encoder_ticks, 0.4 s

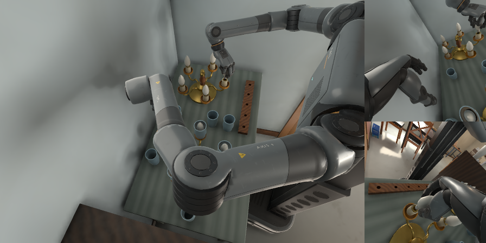R joints 35 53 -41 90 95 -103 -113, 468 -270 200, 0 -1 -100, -86 51 0, 26, tips 16 24 123, 25 68 125, 6 66 124, -13 42 57. L joints 88 68 -94 102 102 -35 -4, 630 136 364, 0 0 -100, -62 78 0, 76, tips 16 0 124, 28 -93 125, 6 -93 125, -13 -40 67. Torso joints 849. Base. Camera 252 500 1018, 30 -42 -86, -89 -46 -8
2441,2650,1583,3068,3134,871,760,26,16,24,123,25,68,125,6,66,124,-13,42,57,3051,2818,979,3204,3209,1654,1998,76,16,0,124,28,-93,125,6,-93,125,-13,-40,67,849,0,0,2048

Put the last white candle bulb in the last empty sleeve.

2440,2629,1570,3031,3120,880,736,11,17,38,120,24,59,123,6,61,123,-13,41,57,3052,2819,978,3206,3208,1655,1999,76,16,0,124,28,-92,125,6,-93,125,-13,-40,66,849,0,0,2048
